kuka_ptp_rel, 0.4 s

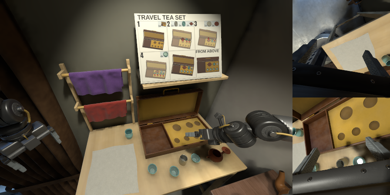R joints 64 87 -80 140 -42 -31 135, 421 -376 175, 61 21 -77, -3 -96 -29, 110. L joints 127 44 -126 123 -69 17 -147, 448 317 261, 0 0 -100, 75 -66 0, 110. Torso joints 790. Base. Head -14 35. Camera 135 -22 682, 79 -20 -58, -25 -97 0

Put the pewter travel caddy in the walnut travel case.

R: PTP_REL {A1 18.17, A2 -9.98, A3 -25.39, A4 1.37, A5 -3.09, A6 -4.20, A7 -0.96}
L: PTP_REL {A1 0.26, A2 -0.01, A3 0.07, A4 -0.02, A5 -0.13, A6 0.30, A7 -0.02}
SET_torso({t1 -2.0})
